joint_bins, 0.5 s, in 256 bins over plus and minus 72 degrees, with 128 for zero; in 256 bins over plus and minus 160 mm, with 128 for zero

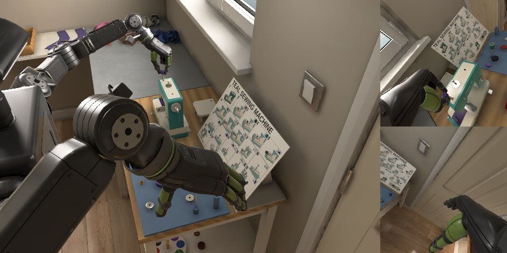R joints 8 118 32 111 -67 82 -146, 360 -334 511, 0 0 -100, 100 0 0, 96, tips 15 -12 123, 21 106 124, 4 106 125, -13 107 122, -28 104 102. L joints 49 74 -30 73 98 -76 -38, 489 514 254, 2 -4 -100, -87 49 -3, 3, tips 15 -32 124, 16 -56 126, 6 -45 64, -10 -43 56, -22 -42 51. Torso joints 424. Base. Camera 261 -632 930, 22 73 -64, 96 -30 -1

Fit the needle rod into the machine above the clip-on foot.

128 128 128 128 128 128 128 255 128 128 128 128 128 128 128 128 128 128 128 128 128 128 128 120 128 128 128 131 135 125 0 128 128 128 128 128 128 128 128 128 128 128 128 128 128 128 128 128 128 128
